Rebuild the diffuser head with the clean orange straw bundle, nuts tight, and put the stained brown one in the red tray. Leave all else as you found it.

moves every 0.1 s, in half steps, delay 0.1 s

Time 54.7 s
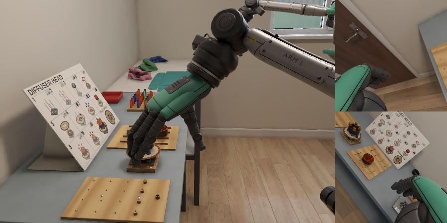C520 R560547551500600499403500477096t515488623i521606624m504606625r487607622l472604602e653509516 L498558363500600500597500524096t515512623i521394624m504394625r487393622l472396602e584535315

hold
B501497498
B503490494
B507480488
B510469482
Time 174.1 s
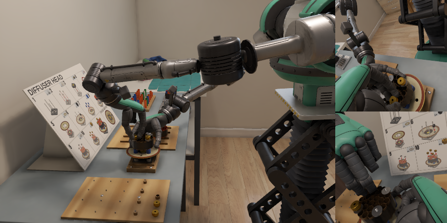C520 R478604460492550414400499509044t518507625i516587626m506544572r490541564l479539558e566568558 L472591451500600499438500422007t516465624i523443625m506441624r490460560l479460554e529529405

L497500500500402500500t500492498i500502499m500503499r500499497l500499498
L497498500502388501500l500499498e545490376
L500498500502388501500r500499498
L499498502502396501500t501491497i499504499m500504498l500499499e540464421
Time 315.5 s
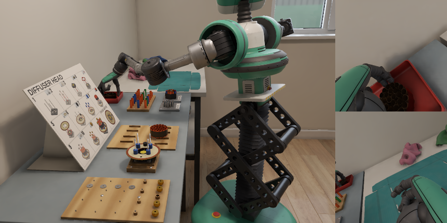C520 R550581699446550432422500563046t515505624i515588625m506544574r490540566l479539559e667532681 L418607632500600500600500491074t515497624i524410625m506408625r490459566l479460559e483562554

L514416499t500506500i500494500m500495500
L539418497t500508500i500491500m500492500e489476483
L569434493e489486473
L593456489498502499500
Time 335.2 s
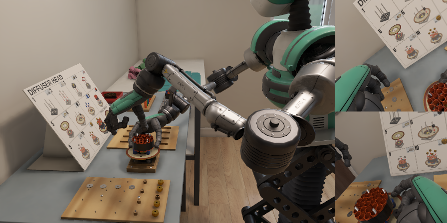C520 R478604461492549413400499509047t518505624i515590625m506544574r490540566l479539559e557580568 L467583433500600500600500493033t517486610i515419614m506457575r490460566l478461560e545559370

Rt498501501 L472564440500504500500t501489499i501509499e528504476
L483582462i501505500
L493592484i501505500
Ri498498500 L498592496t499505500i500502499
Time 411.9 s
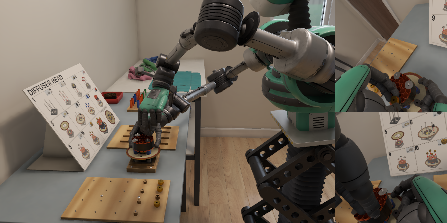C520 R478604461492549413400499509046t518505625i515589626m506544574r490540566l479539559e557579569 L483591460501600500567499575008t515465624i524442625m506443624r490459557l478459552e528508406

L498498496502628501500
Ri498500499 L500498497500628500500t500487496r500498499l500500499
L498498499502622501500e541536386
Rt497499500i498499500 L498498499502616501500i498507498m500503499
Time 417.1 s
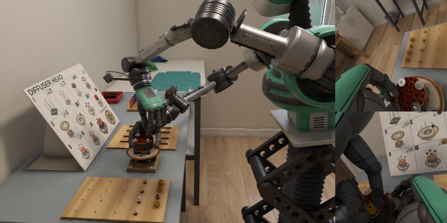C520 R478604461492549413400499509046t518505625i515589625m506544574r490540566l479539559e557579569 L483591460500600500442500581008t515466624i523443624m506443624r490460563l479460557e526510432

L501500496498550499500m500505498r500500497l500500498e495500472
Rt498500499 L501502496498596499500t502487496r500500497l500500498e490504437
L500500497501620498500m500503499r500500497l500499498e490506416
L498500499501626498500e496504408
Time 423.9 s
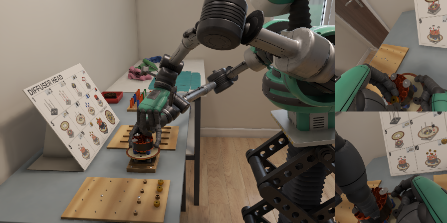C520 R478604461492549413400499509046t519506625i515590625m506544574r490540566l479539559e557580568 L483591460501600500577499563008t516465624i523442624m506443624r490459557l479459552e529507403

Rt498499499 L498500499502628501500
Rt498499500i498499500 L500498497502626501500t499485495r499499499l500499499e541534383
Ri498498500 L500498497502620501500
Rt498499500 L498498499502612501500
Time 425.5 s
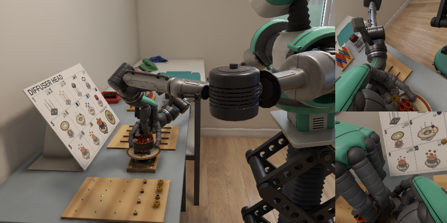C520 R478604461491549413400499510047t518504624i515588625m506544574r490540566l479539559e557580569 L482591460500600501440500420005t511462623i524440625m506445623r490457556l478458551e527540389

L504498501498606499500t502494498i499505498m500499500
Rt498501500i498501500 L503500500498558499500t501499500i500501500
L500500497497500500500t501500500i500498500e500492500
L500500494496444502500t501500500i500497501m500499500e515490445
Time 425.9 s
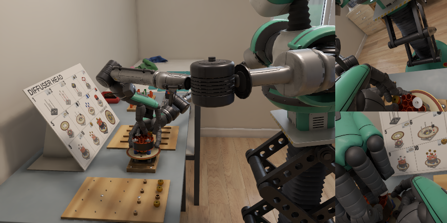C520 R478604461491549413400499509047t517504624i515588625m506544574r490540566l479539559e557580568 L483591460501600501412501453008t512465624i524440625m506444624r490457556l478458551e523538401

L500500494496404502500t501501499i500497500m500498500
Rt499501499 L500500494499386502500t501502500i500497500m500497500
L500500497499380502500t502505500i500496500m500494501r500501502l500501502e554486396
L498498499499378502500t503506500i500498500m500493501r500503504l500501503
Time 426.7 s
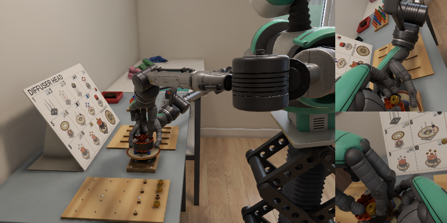C520 R478604461491549413400499509046t518505624i515589625m506544574r490540566l479539559e557580569 L483591459501600499532499405022t514472624i524435626m506434625r490459562l478460556e538532372

Rt500500501 L500498500502420501500m500501500r500500502
L502498501500420500500r500500502e500490503
L502502501500416500500r500500502l501500501
L497500500500406500500r500500502
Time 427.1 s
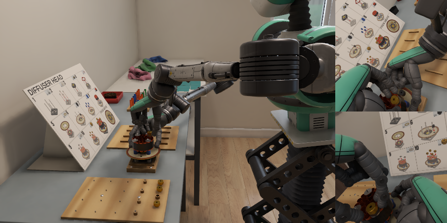C520 R478604461491549413400499509046t518505625i515589625m506544574r490540566l479539559e557580568 L483591459501600500583499444021t514472624i523435626m506435625r490459564l478460558e540526371

L497498500499398502500
L499500502497390500500r500500501l500501501e452486569
L499500502497382500500
L497500500497380500500e446496601
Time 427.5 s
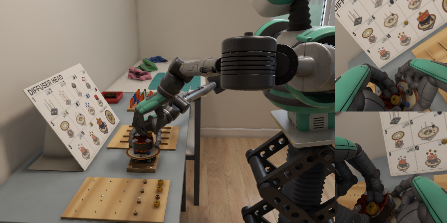C520 R478604461491549413400499509046t518505625i515589625m506544574r490540566l479539559e557580568 L483591459500600500600500507021t514472624i523435626m506435625r490460566l479461559e534525378

L500502500498380499500t501498501i500504500m500503500
L500502500498378499500t501496501i500506500m500505500e462508601
Rt498499499 L502502501498390499500m500505500e474484599
L502500501496432499500t500494500i500504500m500505500
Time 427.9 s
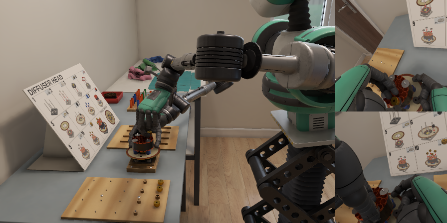C520 R478604461491549413400499509046t518505625i515589626m506544574r490540566l479539559e557580568 L483591459500600501554499584014t515469625i523440626m506439625r490460566l478461559e523524403

L501498498498474499500t500495498i500503499m500502499
L501500498t501491497i500504498m500503498r500500498l501499498
Lt501487495i499506497m500505497r500500497
L498500499498510499500t501486496i499506498l501499497
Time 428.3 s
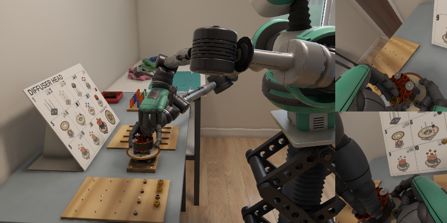C520 R478604461491549413400499509047t518504624i515589626m506544574r490540566l479539559e557580569 L483591460500600500544500590009t515466624i524442625m506442624r490460564l479460558e523523406

L498498499498550499500t501487496r500500497e510484469
Ri497499499 L498498496500592500500i499506498r500500497l500500498
Rt498501500 L498498496503616500500l500500498e534478411
L498498496503620500500i499507498r500500497l500500498
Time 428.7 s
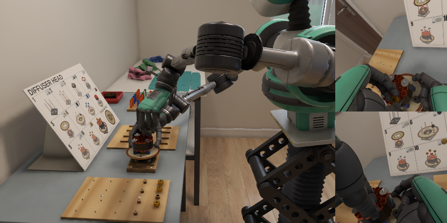C520 R478604461492549413400499509047t518505624i514590625m506544574r490540566l479539559e557579568 L483591459501600500583499555007t517465624i524442625m506445623r490460561l479460555e527520394

Rt498501501 L498498499500620500500t499487496m500501500l500499498e547502401
L498498499502620501500e552508408
Ri499498501 L499498502503618500500i498510497r500499497l500499498
Ri499498501e500500500 L499498502503612500500e542506441
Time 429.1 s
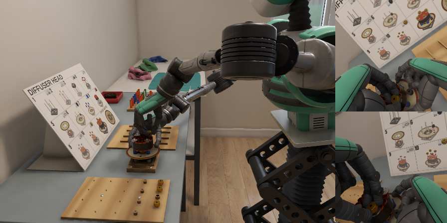C520 R478604461492549413400499509047t518505625i514589625m506544574r490540566l479539559e557579568 L483591459501600499597499475006t516464624i525440626m506446623r490459559l478459553e537521376

Ri499498501 L499500502502600501500t499488496i497512496m500501500l500499498
Ri499498500 L499498502503586503500t499491497i497509497m500499501r500499499
L499498502503580500500t498494498i498508497m500498501
Rt498500500 L499498502503580500500t500495499i499508498m500496502r499498499
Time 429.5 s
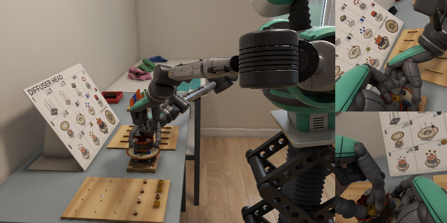C520 R478604461491549413400499510046t518505625i515588626m506544574r490540566l479539559e557580569 L482591459501600499562499422006t515464624i524439626m506447623r490458556l478458551e541523371

Rt498500499 L497498503502580501500t500496499i499508498r499499500e486560504
L500500503500582500500i498508498l501501501e478578513
Rt498499499 L500502500500594500500t501495499i498506498m500501500r500500501
L500502500500604500500m500501499r500500502
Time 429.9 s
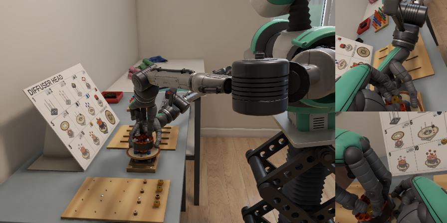C520 R478604461491549413400499510046t517505624i515589625m506544574r490540566l479539559e557580569 L482591459500600499507499400008t515466624i524441626m506443625r490458557l478459552e536536374

Ri498499500 L499500502501576498500t500496499i499505498r500501502l500501502
L500502503501534498500t498496499i500505498m500499500r500501502
Ri498500500 Li500504499r500501502l500501502
Rt499500501 Lt498493498i499505499m500501500
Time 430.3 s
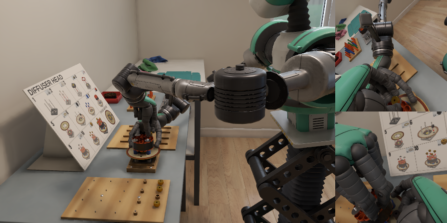C520 R478604461491549413400499509046t517505624i515588626m506544574r490540566l479539559e557580569 L482591460501600501473501404009t516467625i524442625m506443624r490459559l478460554e532539380

L498500499t498492498l501500500
Lt499495499i499503499r500500499
Lt500499500i500501500m500500499l500500499
Rt499500500 Lt501501500i500499500m500499500r500500499
Lt501502500i500498500m500498500
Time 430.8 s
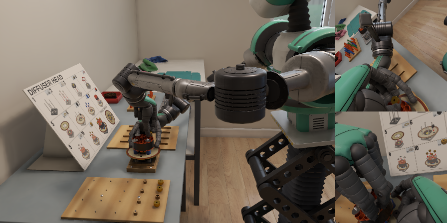C520 R478604461491549413400499509046t518505625i515589626m506544574r490540566l479539559e557580569 L482591460500600500473500404010t515467625i524441626m506443624r490459559l478460554e532539380

Ri498500499 Lt500502499i500498499m500497500r500500501l500500501
Lt500503500i500497499m500497500
Lt500506500i500493500m500493501r500500502l500500502
Rt499500499 Lt500505500i500494500r500501503l501501502
Lt500503500r500502503l501501504
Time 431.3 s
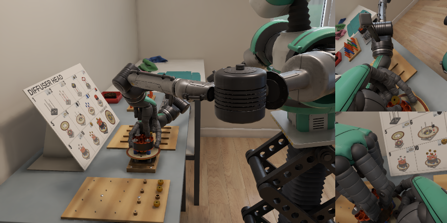C520 R478604461491549413400499509047t518505625i515589625m506544574r490540566l479539559e557580569 L482591460500600500473500404017t516470625i524438625m506439625r490459560l478460555e532539380

Lm500498500r500501503
hold
Ri498499500 Lt499499500r500500502l500500502
Lr500500502
Ri498499501
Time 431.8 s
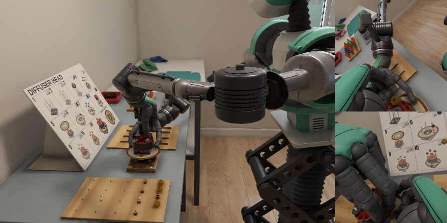C520 R478604461491549413400499509047t518505624i515589625m506544574r490540566l479539559e557580569 L482591460500600500473500404024t515473625i524434625m506434625r490460565l478461559e532539380

Rt499501501
L500496497500498500500t500502500i500498500m500498500
L500480487500486500500
L503466471500468500500
L509474440499436502500m500499500
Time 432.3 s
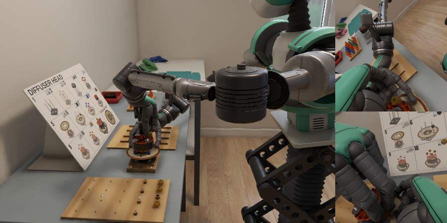C520 R478604461491549413400499509046t518505625i515589626m506544574r490540566l479539559e557580569 L483588458500600500480500402027t515474625i524432625m506432625r490460566l478461560e535537376

L514492412500408500500
Ri498500499 L516500401500396500500
L517502402501394498500
L517504405501392498500
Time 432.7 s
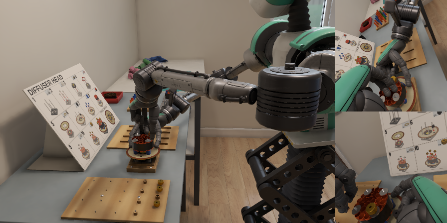C520 R478604461491549413400499509046t518505625i515589626m506544574r490540566l479539559e557580569 L486586440500600499542500409028t515475625i524432625m506432625r490460566l478461560e555536357

Rt499500499 L517506405500392500500
Rt499499499 L515518405498394499500
L512534411498402499500
L509562437498428499500
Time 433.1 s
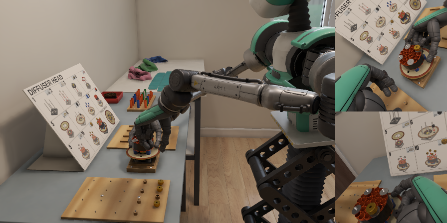C520 R478604461491549413400499509046t518505624i515589625m506544574r490540566l479539559e557580569 L489588423500600500589500455028t515475625i524432625m506432625r490460566l478461560e569537350

L505580463498458499500e504506498
L501578483498482499500
L500558494498494499500
L500534500
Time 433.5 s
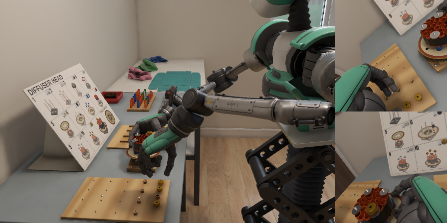C520 R478604461491549413400499509047t518504624i515589625m506544574r490540566l479539559e557580569 L490603414500600500599500490028t515475625i524432625m506432625r490460566l478461560e572539350

Rt500501500 L500512500
hold
Rt500501501
hold
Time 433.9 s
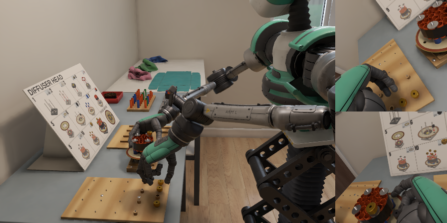C520 R478604461491549413400499509047t518505624i515589625m506544574r490540566l479539559e557580569 L491606414500600500600500490028t515475625i524432625m506432625r490460566l478461560e572539350

L499502502
L500514506
Ri497499500 L501528508
L499532507
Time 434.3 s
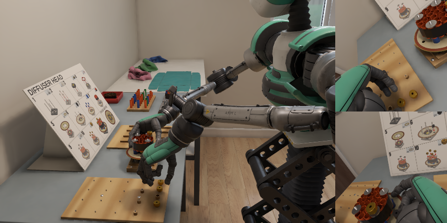C520 R478604461491549413400499509046t518505625i515589625m506544574r490540566l479539559e557580569 L491609415500600500600500490028t515475625i524432625m506432625r490460566l478461560e570539350

L499526504t500496500i500503500m500503500
Rt499500500 L500514500t500494500i500509500m500509500
Ri498498500 Lt500494500i500508500m500507500
Lt500495500m500505500
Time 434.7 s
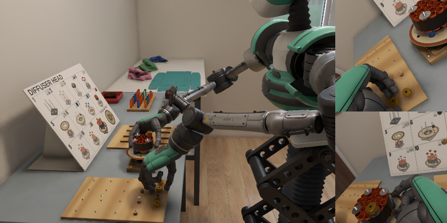C520 R478604461491549413400499509046t518505625i515589625m506544574r490540566l479539559e557580569 L491612415500600500600499490016t515470625i524438626m506438626r490460566l478461560e569540351

Lt500495500i499504500m500504500
Rt498499499 Lt500497499i499502499m500502499
Lt501492497i499505498m500505498r500499498l501499498
Lt501487496i499506498m500507497r500500497
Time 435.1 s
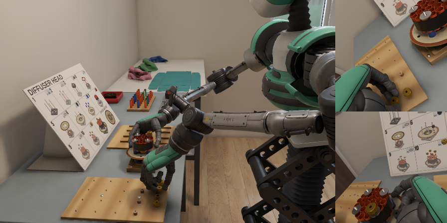C520 R478604461491549413400499509047t518505624i515589625m506544574r490540566l479539559e557580569 L491612415500600500600500490010t515466624i523442625m506441625r490460565l478461559e569540351

Lt501486495i499506498l501499497
Rt499500500 Lt501488496r500500497
Li499506498r500500497l501500498
Lm499507497l500500498
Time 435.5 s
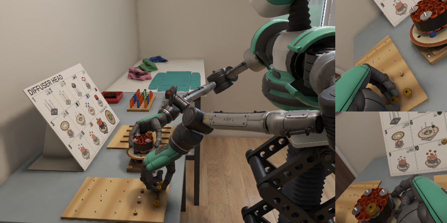C520 R478604461491549413400499509047t517504624i515589625m506544574r490540566l479539559e557580569 L491612415500600500600500490007t515464624i523443625m506441625r490460562l479460557e569540351

Lr500500497l500500498
Rt500501500 L500498500
Ri499499500 L499486502500498500500r500499497l500499498
L499470502500492500500
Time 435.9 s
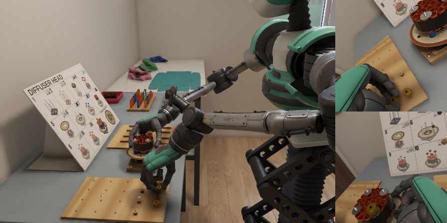C520 R478604461491549413400499509047t518505624i515589625m506544574r490540566l479539559e557580569 L491611415500600500600500490007t515464623i524443625m506441625r490460559l479460554e569540351

L497456503500474500500
L496446507500450500500t500489497r500499498l500499498
Rt500501501 L493430512498422499500
L490418515498402499500e408476548
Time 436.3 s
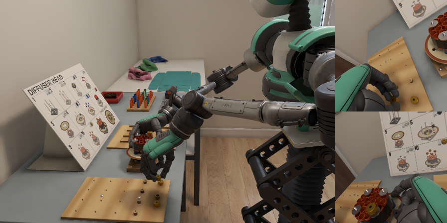C520 R478604461491549413400499509046t518505624i515589625m506544574r490540566l479539559e557580569 L490602416500600500599500515007t515464624i524443625m506441625r490459557l478459552e567539351

Ri498499500 L484420526498390499500r499498499e383470574
L479428537497386500500e375470596
L474448556497386497500e375462620
Rt499500500 L466464571497388497500e387442643
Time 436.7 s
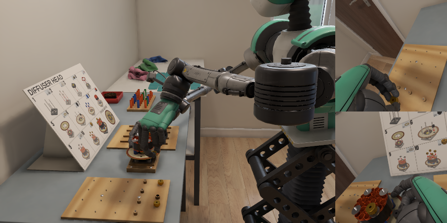C520 R478604461491549413400499509046t518505625i515589626m506544574r490540566l479539559e557580568 L486586423500600501551499586007t515464624i524443625m505441625r490457556l478458551e540532370

L458482585496388499500e406434661
L452492591497388500500e431440669
L454496589499396502500e453458667
Rt499499499 L457498582499408502500e472480657
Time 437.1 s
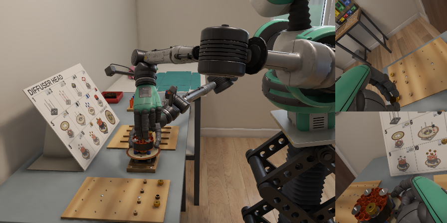C520 R478604461491549413400499509046t518505625i515589626m506544574r490540566l479539559e557580568 L478584439501600500484500599007t515464624i524443625m505441625r490457556l478458551e526522395

Rt498499499 L467506564500430503500e486508616
Ri497500500 L478516542502454501500e493528570
L489514517502478501500e496520533
L496508505502492501500
